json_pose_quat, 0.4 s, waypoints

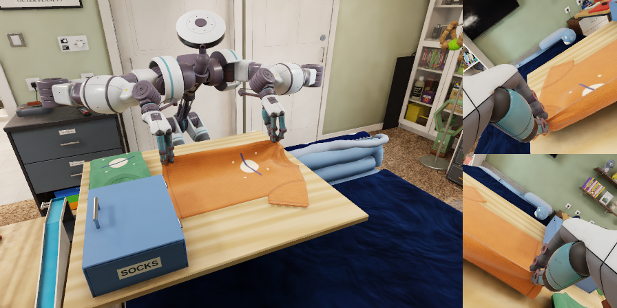R 673 -449 944, 26 -7 -96, 93 -23 27, 0, tips 22 48 154, 33 63 155, 6 62 154. L 774 -40 943, 24 -8 -97, -94 23 -25, 0, tips 21 -43 154, 29 -63 155, 6 -61 153. Base. Camera 1516 -761 1407, -73 50 -46, 58 82 -2
{"right": {"position": [0.673, -0.449, 0.944], "rotation": [0.108, 0.780, 0.610, 0.083], "gripper": 0.000, "thumb": [0.022, 0.048, 0.154], "index": [0.033, 0.063, 0.155], "middle": [0.006, 0.062, 0.154]}, "left": {"position": [0.774, -0.040, 0.943], "rotation": [0.072, -0.612, 0.780, -0.106], "gripper": 0.000, "thumb": [0.021, -0.043, 0.154], "index": [0.029, -0.063, 0.155], "middle": [0.006, -0.061, 0.153]}, "base": [0.000, 0.000, 0.000]}

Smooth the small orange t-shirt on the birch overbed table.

{"right": {"position": [0.647, -0.443, 0.923], "thumb": [0.024, 0.079, 0.141], "index": [0.028, 0.042, 0.146], "middle": [0.007, 0.054, 0.150]}, "left": {"position": [0.748, -0.034, 0.923], "rotation": [0.073, -0.612, 0.781, -0.106], "thumb": [0.024, -0.075, 0.141], "index": [0.029, -0.041, 0.146], "middle": [0.007, -0.055, 0.149]}}
